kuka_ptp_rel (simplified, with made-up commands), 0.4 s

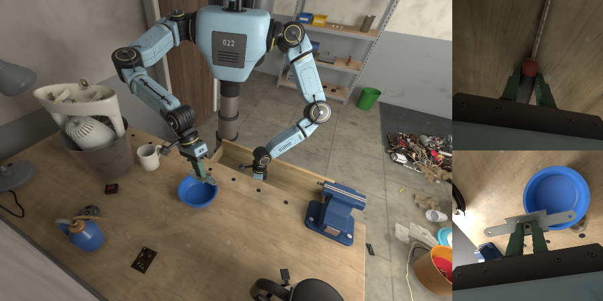R joints 79 18 -97 79 78 -55 97, 536 -1 322, 22 32 -92, -51 -77 -39, 15. L joints 33 37 -89 83 -144 53 -27, 319 214 18, 10 0 -100, -99 3 -10, 26. Torso joints 468. Camera 969 153 882, -71 -11 -70, -20 98 5

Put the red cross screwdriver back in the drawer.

R: PTP_REL {A1 -0.93, A2 -0.21, A3 -0.19, A4 -0.63, A5 -0.61, A6 0.68, A7 -0.21}
R: GRIP(0.0)
L: PTP_REL {A1 -0.03, A2 -0.04, A3 -0.02, A4 -0.15, A5 0.01, A6 -0.13, A7 -0.09}
L: GRIP(48.3)
